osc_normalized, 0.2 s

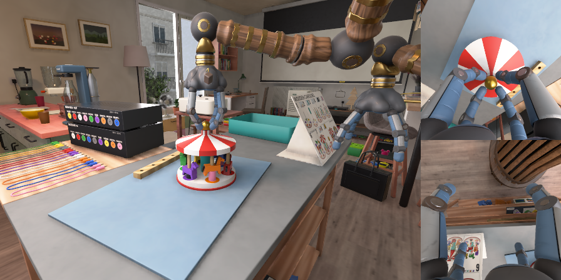R 407 11 130, 0 0 -100, 0 100 0, 195, tips 0 -110 179, 109 0 179, 0 109 179, -109 0 179. L 447 542 197, 0 0 -100, -75 66 0, 38, tips 0 29 178, 28 0 178, 0 -29 179, -28 0 179. Base. Camera -259 548 346, 96 -3 -28, -3 -100 0

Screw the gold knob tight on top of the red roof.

[0.000, -0.002, 0.000, 0.000, 0.000, 0.000, -1.00, 0.000, 0.000, 0.000, 0.000, 0.000, 0.000, 0.000, 0.000, 0.000, 0.000, 0.000, 0.000, 0.000, 0.002, 0.004, -0.006, -0.006, 0.616, 0.62, 0.000, 0.000, 0.000, 0.000, 0.000, 0.000, 0.000, 0.000, 0.000, 0.000, 0.000, 0.000, 0.000, 0.000, 0.000]
